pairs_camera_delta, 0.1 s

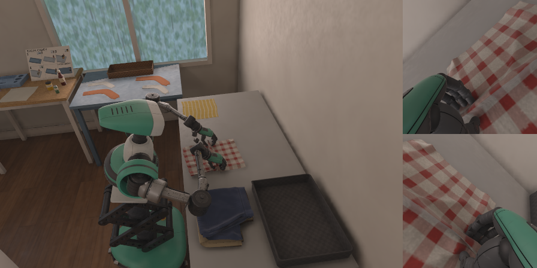R 90 197 1609, 8 77 63, 96 -23 16, 23, tips 16 33 121, 21 69 124, 4 73 124, -13 75 122, -27 77 109. L 48 68 1774, 8 78 63, -99 14 -4, 24, tips 16 -34 121, 21 -71 124, 4 -76 124, -13 -78 122, -27 -76 110. Base. Camera 1173, -6 -78 -62

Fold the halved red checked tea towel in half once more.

R: position x=-1 y=+3 z=+2 rotation rx=-0.1 ry=-0.2 rz=+0.3 grip=+31 thumb thumb_x=-1 thumb_y=-22 thumb_z=+3 index index_x=+0 index_y=+14 index_z=+1 middle middle_x=+0 middle_y=+10 middle_z=+1 ring ring_x=+0 ring_y=+9 ring_z=+0 little little_x=+0 little_y=+8 little_z=+0 | L: position x=-1 y=+2 z=+2 rotation rx=-0.1 ry=-0.3 rz=+0.3 grip=+30 thumb thumb_x=-1 thumb_y=+23 thumb_z=+4 index index_x=+0 index_y=-12 index_z=+1 middle middle_x=+0 middle_y=-7 middle_z=+1 ring ring_x=+0 ring_y=-7 ring_z=+0 little little_x=-1 little_y=-10 little_z=-1 | base forward=+0 left=+0 turn_left=+0.0
